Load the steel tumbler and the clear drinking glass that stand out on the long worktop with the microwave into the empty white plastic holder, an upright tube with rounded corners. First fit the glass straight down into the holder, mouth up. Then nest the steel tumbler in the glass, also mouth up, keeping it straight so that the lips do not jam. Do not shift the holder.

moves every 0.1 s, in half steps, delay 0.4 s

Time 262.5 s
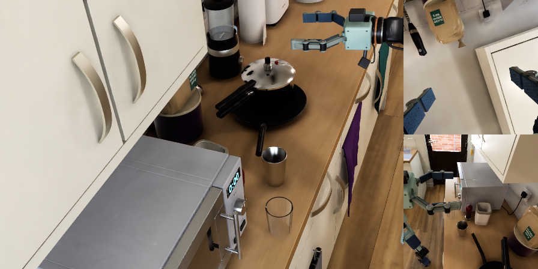C540 R540675551406507532467493406138e640633456

hold
R498502499
R494510493503496495500
R485524483506492490500
R476538473510488483500
R469556461515484477500
R466570451519478472500
R465586441522472467500
R467598430525464462500
R470608419530458459500
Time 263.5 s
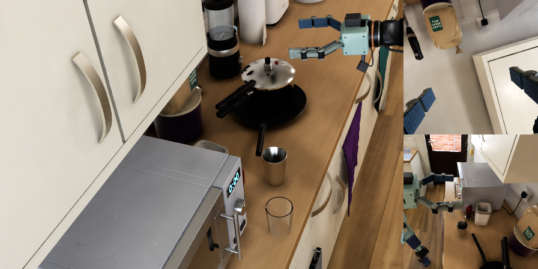C540 R537680548405513527472499404138e640633457

R479614415535452459500
R490618409538444458500
R500618409541438460500
R511616410544432463500
R522610413545426467500e475506536
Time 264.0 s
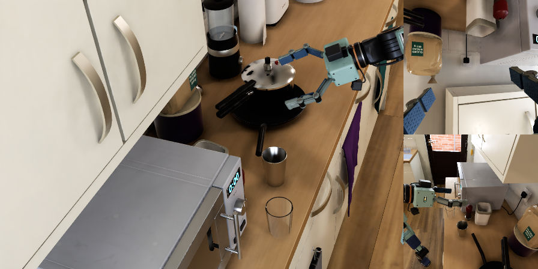C540 R528701533407536508500523403138e635633463

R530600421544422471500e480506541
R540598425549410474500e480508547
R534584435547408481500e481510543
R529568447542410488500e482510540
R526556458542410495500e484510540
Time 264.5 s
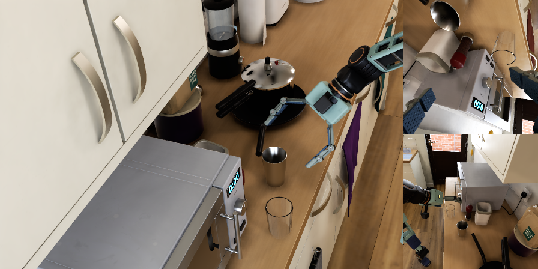C540 R528732508429568481561546435138e628634471

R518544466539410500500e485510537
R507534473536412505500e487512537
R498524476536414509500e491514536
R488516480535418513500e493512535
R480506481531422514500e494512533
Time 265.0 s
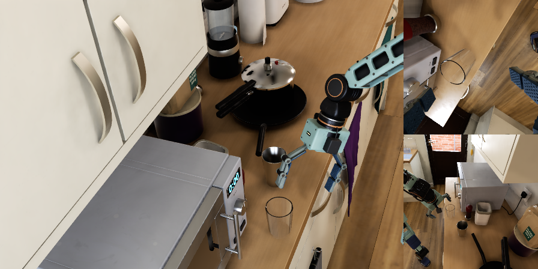C540 R537756490466590472585542532138e623637482

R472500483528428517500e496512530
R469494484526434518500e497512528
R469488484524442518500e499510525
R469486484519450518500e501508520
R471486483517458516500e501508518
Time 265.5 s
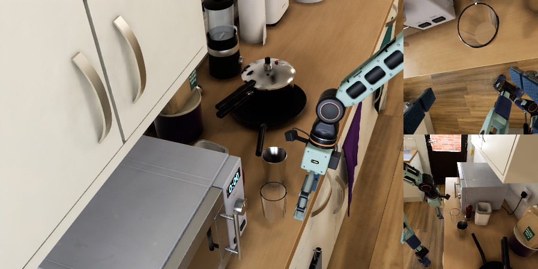C540 R535762483476595481527525593138e621640492

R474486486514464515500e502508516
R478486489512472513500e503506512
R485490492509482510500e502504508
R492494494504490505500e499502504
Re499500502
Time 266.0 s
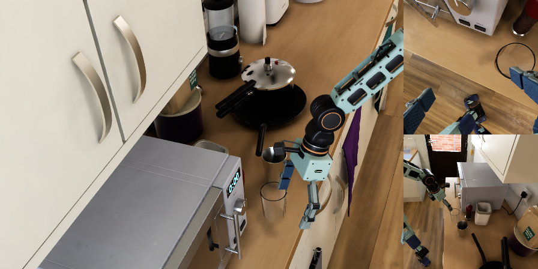C540 R528759479470594486476506597138e620643499

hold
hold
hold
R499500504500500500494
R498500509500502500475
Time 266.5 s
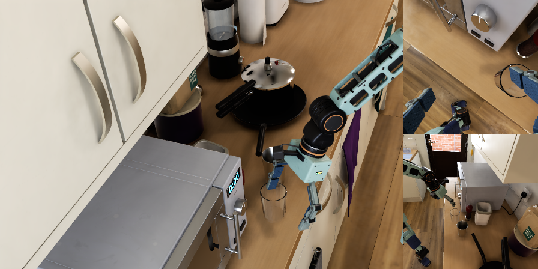C540 R523756477464593488457496590138e620644501

R496500518500504500500
R497498526500504500464
R496498530500504500500
R494498533500506500470
R494498531502506499500
R494498531502504499465
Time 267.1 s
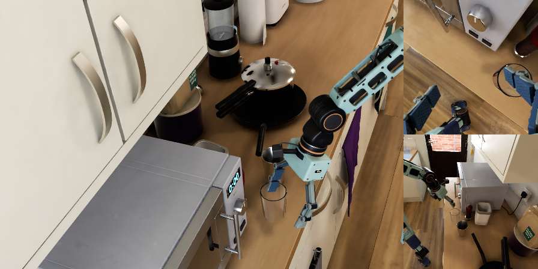C540 R523756479464593488459496591116e621644501

R496500530500504500500
R496502530500506500479
R498510523
R497518513500502500489
R498526507
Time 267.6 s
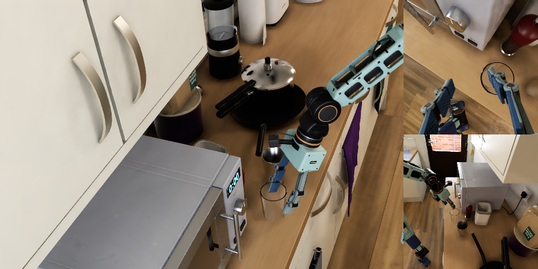C540 R522756487464593490463496593062e621645504

R499530502501500502494
R500532500
R502528499
R500520500
R500514500
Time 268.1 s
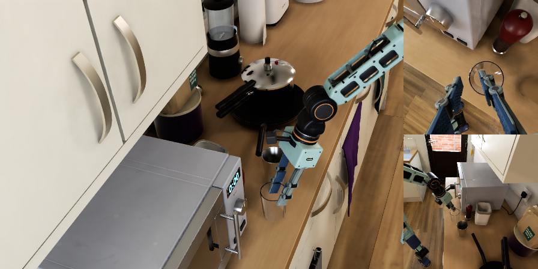C540 R521760493464593491465496594035e620647506

hold
hold
hold
R500500500500500500470
hold
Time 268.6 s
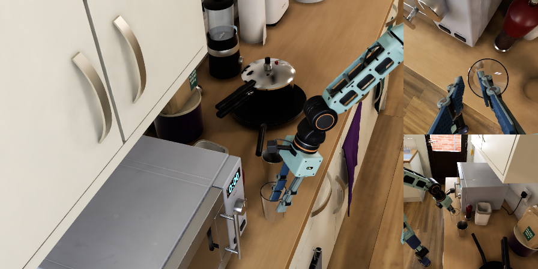C540 R521766493463592491465496594030e616648507

hold
hold
hold
hold
hold
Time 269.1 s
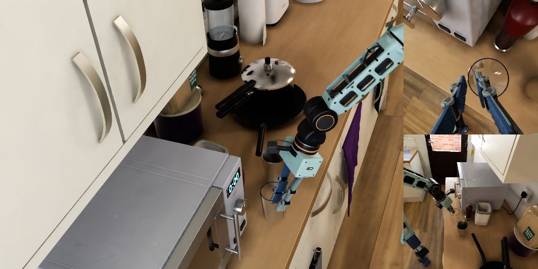C540 R521767493463592491465495594013e616648507

hold
R500484500
R501466502500502500500
R497440511501506498500
R490422524499508498500e533490491
R485410535498512501500e534492495
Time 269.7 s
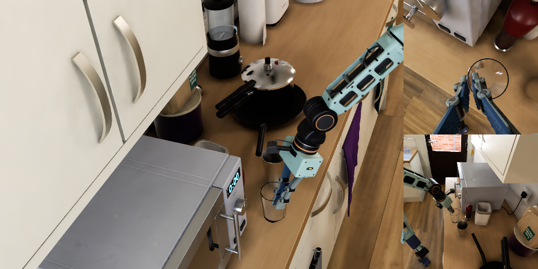C540 R521766493463593491465496594007e616648507

R484408546498514501500e529490492
R482408548500514500500e518492491
R477412552500516500500
R467420555498516501500
R453428554498518501500
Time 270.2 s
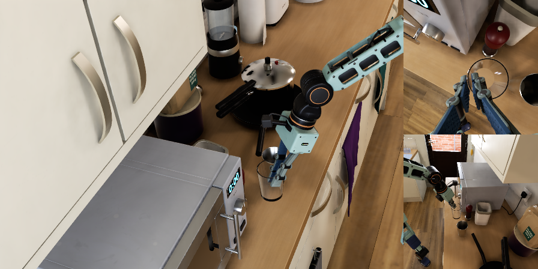C540 R519750497464593493471496596007e623646505

R432444548500518500500
R415462538500518500500
R402480527501518502500
R397494518501518502500
R397500509501516502500
